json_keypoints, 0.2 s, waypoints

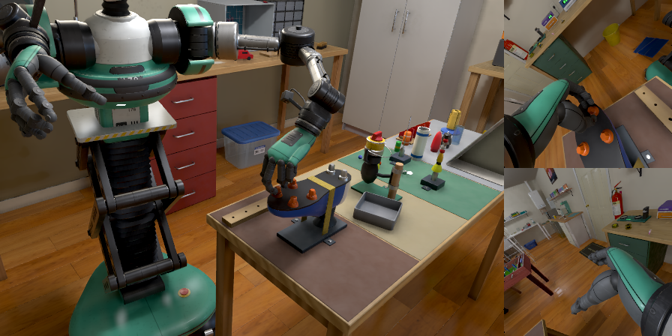R 527 -187 409, 63 56 -54, 70 -72 6, 96, tips 15 -12 123, 21 106 124, 4 106 125, -13 107 122, -28 104 102. L 518 210 170, -1 1 -100, -14 99 1, 21, tips 15 -29 124, 23 -64 125, 6 -65 125, -10 -40 63, -22 -40 56. Base. Camera 1136 -254 614, -75 47 -46, 51 86 5
{"right": {"points": [451.5, -254.4, 473.2, 486.5, -145.2, 405.3, 567.3, -228.2, 412.6], "thumb": [15.0, -12.0, 123.1], "index": [21.1, 105.6, 124.2], "middle": [4.0, 106.3, 125.3], "ring": [-12.5, 106.7, 121.6], "little": [-28.1, 104.4, 102.2]}, "left": {"points": [519.3, 208.5, 290.4, 514.8, 229.6, 170.6, 520.5, 189.5, 170.2], "thumb": [14.8, -28.8, 124.4], "index": [23.4, -64.2, 125.3], "middle": [6.4, -64.7, 124.8], "ring": [-9.8, -40.0, 62.7], "little": [-21.8, -40.1, 55.9]}, "base": [0.0, 0.0, 0.000]}

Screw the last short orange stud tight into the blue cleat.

{"right": {"points": [451.4, -254.8, 473.2, 486.4, -145.7, 405.2, 567.1, -228.8, 412.4]}, "left": {"points": [517.9, 208.2, 290.4, 501.3, 220.8, 170.5, 531.9, 195.0, 170.2], "thumb": [14.9, -29.1, 123.9], "index": [23.4, -63.4, 124.6], "middle": [6.4, -64.8, 124.8], "ring": [-9.8, -40.0, 65.8], "little": [-21.6, -40.0, 58.4]}, "base": [0.4, -0.4, 0.000]}
